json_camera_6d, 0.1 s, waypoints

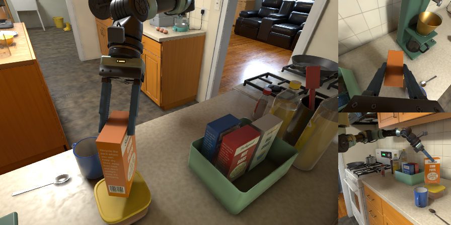R -102 31 376, -9 99 -8, -100 -8 5, 44. Camera 504, 4 -81 -58
{"arm": {"position": [-0.102, 0.031, 0.376], "rotation": [-0.041, -0.080, -0.996, -0.996, -0.082, 0.047], "gripper": 0.044}}

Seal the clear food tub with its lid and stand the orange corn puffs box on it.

{"arm": {"position": [-0.108, 0.054, 0.378], "rotation": [-0.031, -0.081, -0.996, -0.997, -0.074, 0.037], "gripper": 0.042}}
